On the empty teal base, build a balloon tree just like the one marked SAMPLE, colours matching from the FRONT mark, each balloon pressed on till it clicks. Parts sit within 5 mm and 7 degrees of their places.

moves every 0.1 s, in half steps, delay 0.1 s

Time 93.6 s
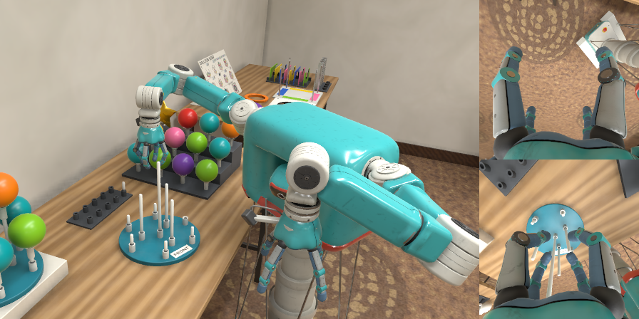C525 R434657561500600500598500479039t500474623i527500623m500526623r473500623e451607632 L531629406500600501437500578126t500573623i573500623m500427623r427500623e597606400

R409546493
R407544494
R406542496
R408542503
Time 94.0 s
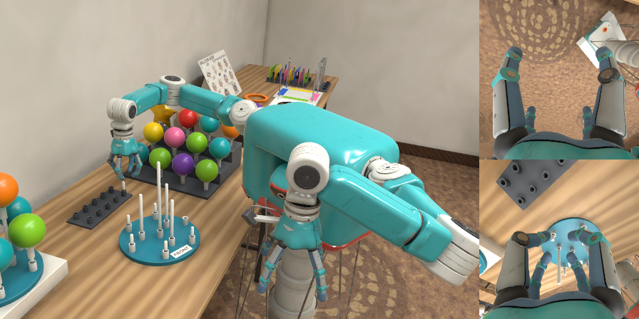C525 R413668561501600500598499479039t500474623i527500623m500526623r473500623e445616625 L531629406500600501437500578126t500573623i573500623m500427623r427500623e597606400

R409542512
R415546523
R425552530
R449554528
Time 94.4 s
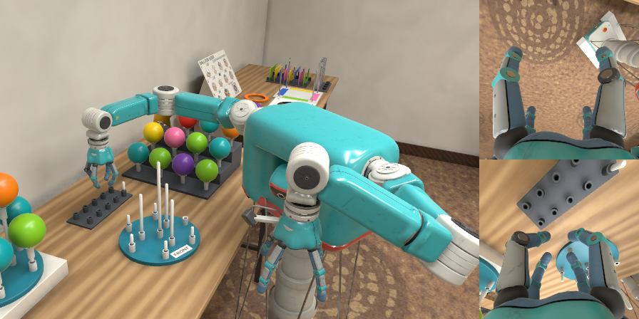C525 R396677564501600500598499479039t500474623i527500623m500526623r473500623e443622620 L531629406500600501437500578126t500573623i573500623m500427623r427500623e597606400

R474552520
R492532510
R499510504
hold
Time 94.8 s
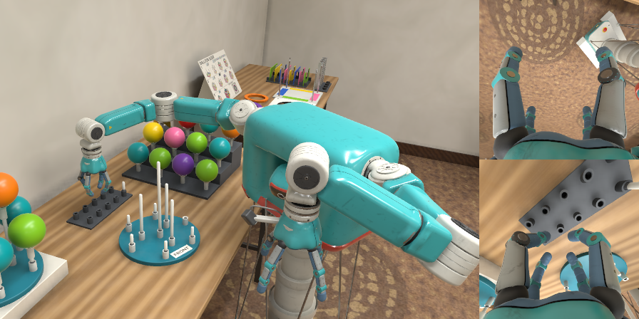C525 R391686568500600500598500479039t500474623i527500623m500526623r473500623e442626618 L531629406500600501437500578126t500573623i573500623m500427623r427500623e597606400

hold
hold
hold
R503496499
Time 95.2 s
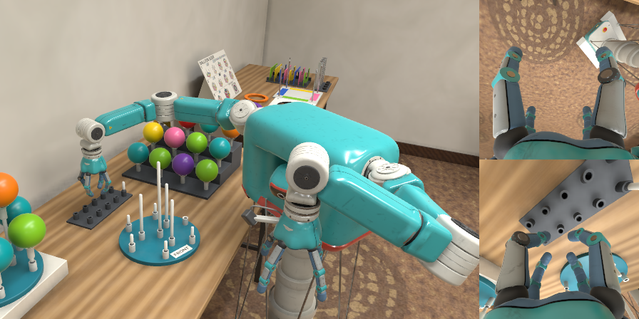C525 R391687568500600500598500479039t500474623i527500623m500526623r473500623e442627618 L531629406500600501437500578126t500573623i573500623m500427623r427500623e597606400

hold
hold
hold
R502492501 L502492501
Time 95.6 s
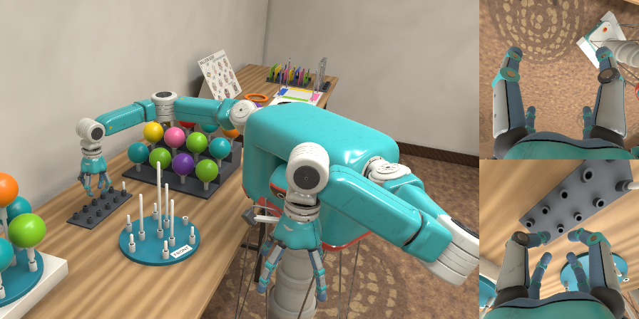C525 R391686568500600500598500479039t500474623i527500623m500526623r473500623e442627618 L531629406500600501437500578126t500573623i573500623m500427623r427500623e597606400

R502484501e500484500 L502484501e500490500
R500474500e501474498 L501474503e500480500
R500464500e501468498 L501466503e500472500
R502460501e502464501 L502460501e500466500
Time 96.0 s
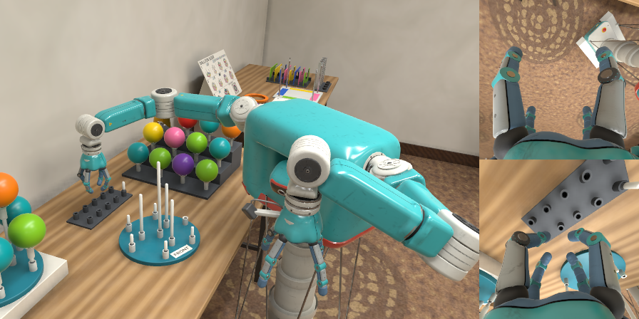C525 R391682568500600500598500479039t500474623i527500623m500526623r473500623e442623618 L531625406500600501437500578126t500573623i573500623m500427623r427500623e597603400

R501452503e502458501 L502452501e501458503
R501446503e502456501 L502446501e499456504
R501454503e502462501 L502454501e499464502
R502456501e502464501 L501458503e499464502
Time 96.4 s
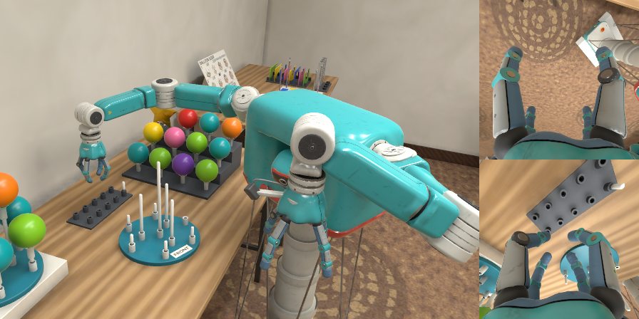C525 R391672568500600500598500479039t500474623i527500623m500526623r473500623e443614618 L532615406500600501437500578126t500573623i573500623m500427623r427500623e596594401

R500462500e501468498 L502464501e502466501
R500462500e501466498 L502460501e502464501
R502462501e502464501 L501460503e500464500
R502460501e502464501 L501462503e500466500
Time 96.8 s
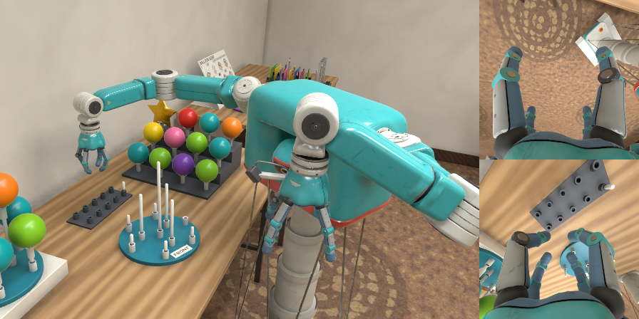C525 R391664568500600500598500479039t500474623i527500623m500526623r473500623e443607618 L532607406500600501437500578126t500573623i573500623m500427623r427500623e596586401

R502458501e502462501 L502458501e500462500
R502458501e500462500 L500458500e500462500
R502460501e500462500 L502460501e500464500
R502462501e500466500 L502462501e502466501
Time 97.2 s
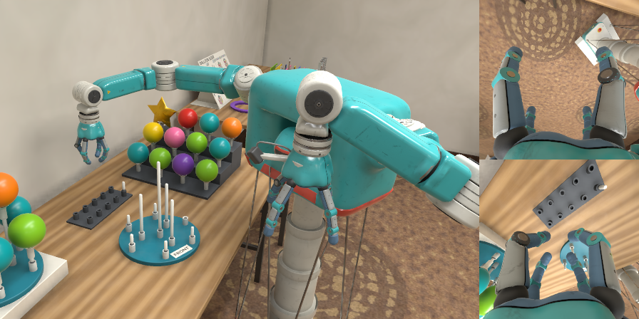C525 R391656568500600500598500479039t500474623i527500623m500526623r473500623e443598618 L531598406500600501437500578126t500573623i573500623m500427623r427500623e596578401

R500464500e500468500 L502464501e500468500
R500468500e500470500 L502468501e501472498
R502464501e502466501 L502462501e500466500
R501460503e502464501 L502460501e500464500
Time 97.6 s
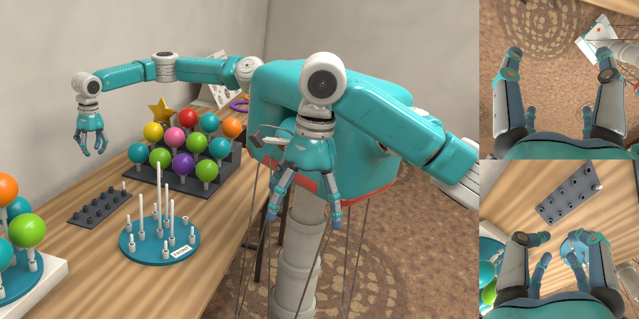C525 R391648568500600500598500479039t500474623i527500623m500526623r473500623e443591618 L531591406500600501437500578126t500573623i573500623m500427623r427500623e596571402

R501458503e500462500 L501460503e500464500
R502462501e500466500 L501462503e500466500
R502466501e500468500 L502464501e500468500
R502468501e500470500 L502468501e500470500
